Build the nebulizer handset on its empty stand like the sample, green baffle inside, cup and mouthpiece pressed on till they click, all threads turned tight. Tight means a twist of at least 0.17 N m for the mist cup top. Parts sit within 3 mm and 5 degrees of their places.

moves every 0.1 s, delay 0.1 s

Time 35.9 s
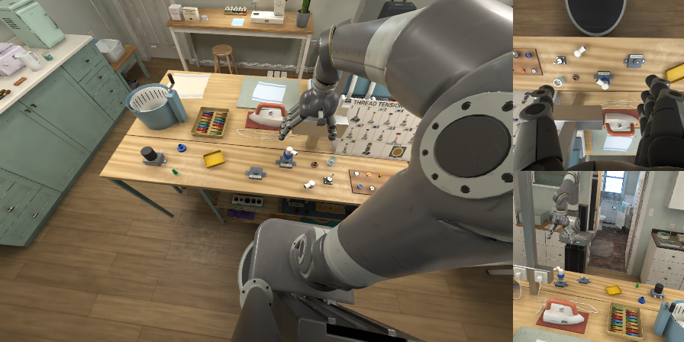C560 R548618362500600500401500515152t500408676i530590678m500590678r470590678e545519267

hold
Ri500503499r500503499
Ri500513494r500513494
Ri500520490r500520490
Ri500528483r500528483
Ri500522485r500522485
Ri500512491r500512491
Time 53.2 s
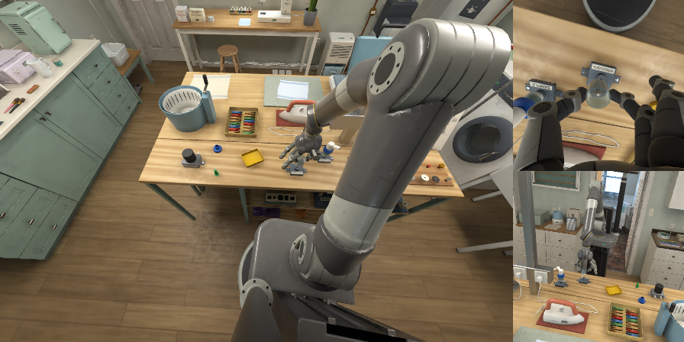C560 R556677371501600500401501487034t500470675i530595676m500527677r470595676e555532308

R498505500
R500503500
hold
hold
hold
R500501500
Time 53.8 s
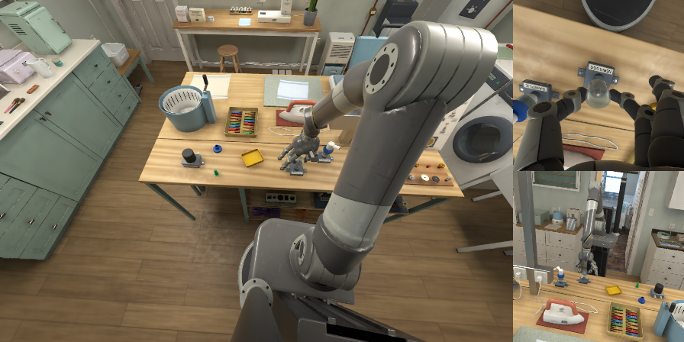C560 R556679372500600500401500487034t500470675i530595676m500527677r470595676e555533309

R500503499
R500505499
R501505499
R501505499
R500505500
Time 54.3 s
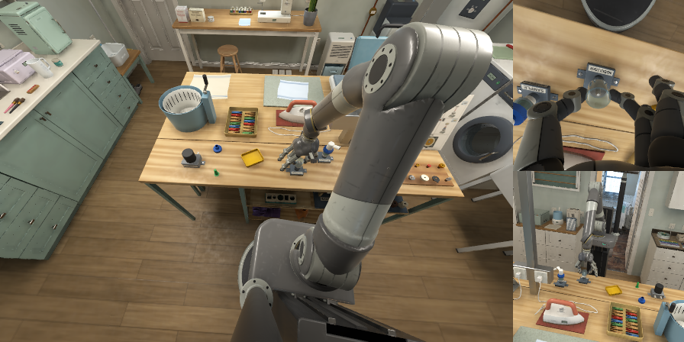C560 R556681371500600500401500487034t500470675i530595676m500527677r470595676e556534311

R500505500
R500504500
R500504500
R500505500
R500505500
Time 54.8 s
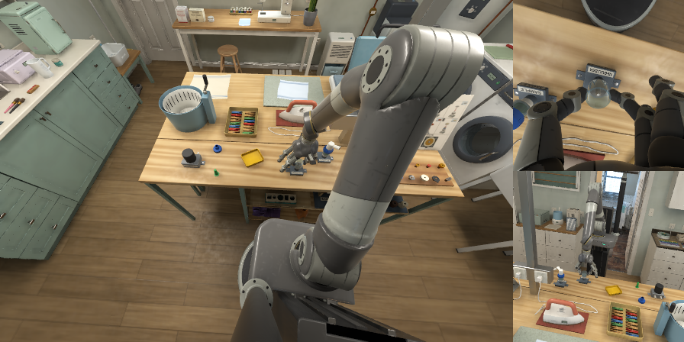C560 R556684371500600500401500487034t500470675i530595676m500527677r470595676e556535313

R500505500
R500507500
R500509500
R500511500
R499512499
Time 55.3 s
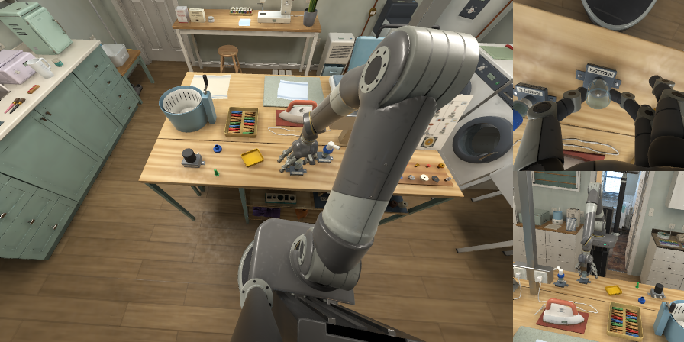C560 R556685372500600501401501487034t500470675i530595676m500527677r470595676e556536314

R500513499
hold
hold
R500508500
R500505500
R500502500
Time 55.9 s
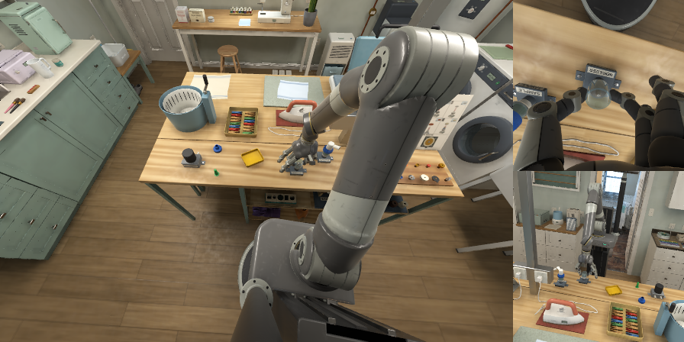C560 R556685372500600501401500487034t500470675i530595676m500527676r470595676e556536314

R500499500
R500499500
R500499500
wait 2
R500500500t500517495m500474491
R500501500t500501500m500499500
Rt500499500m500501500
Rt500498500m500502500
Rt500497500m500502500
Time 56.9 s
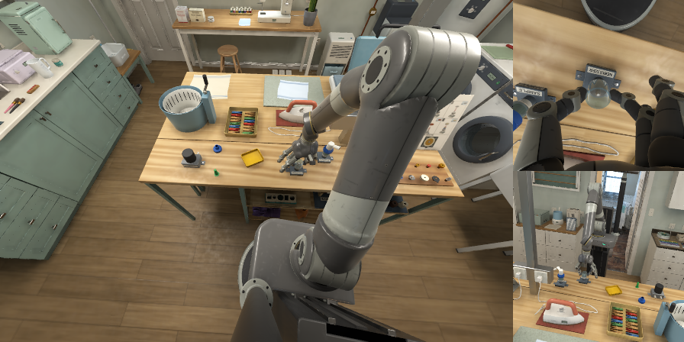C560 R556685371500600500401500487039t500467675i530595676m500530677r470595676e556536313

Rt500495500i500508496m500505500r500508496
Rt500494500i500519490m500506500r500517491
R500499500t500496500i500520488r500520488
R500493500i500516489m500502501r500519487
R499485500t500505501i500514489m500496501r500515488
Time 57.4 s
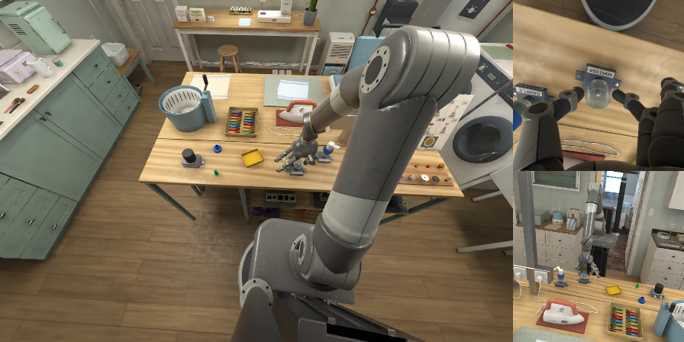C560 R556684371500600500401500487051t500462675i530615665m500536677r470615665e556535312

R497477499t500511501m500489501
R491473499t500504500i500505496m500494499r500504496
R474480498499499500500t500516496i500498501m500477493r500496503
R457490498499498500500t500503499i500500499m500498499r500501499
R449498498500498500500t500513496i500499501m500483495r500498502
